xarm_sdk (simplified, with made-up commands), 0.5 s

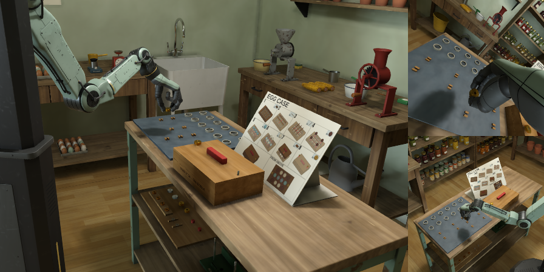R 643 -317 145, 0 0 -100, 44 -90 0, 19, tips 20 38 148, 30 77 150, 8 76 149, -13 50 69. Base. Camera -1001 -586 674, 93 6 -37, 8 -100 4
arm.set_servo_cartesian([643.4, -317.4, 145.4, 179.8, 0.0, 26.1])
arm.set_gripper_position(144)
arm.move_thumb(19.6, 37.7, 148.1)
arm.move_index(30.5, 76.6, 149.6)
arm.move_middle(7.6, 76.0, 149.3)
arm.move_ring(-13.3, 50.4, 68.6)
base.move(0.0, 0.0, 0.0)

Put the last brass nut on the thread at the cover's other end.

arm.set_servo_cartesian([544.0, -384.6, 149.6, 180.1, 0.3, 39.2])
arm.set_gripper_position(34)
arm.move_thumb(20.5, 47.3, 145.9)
arm.move_index(29.5, 70.6, 147.6)
arm.move_middle(7.6, 70.0, 147.3)
arm.move_ring(-14.3, 51.4, 67.6)
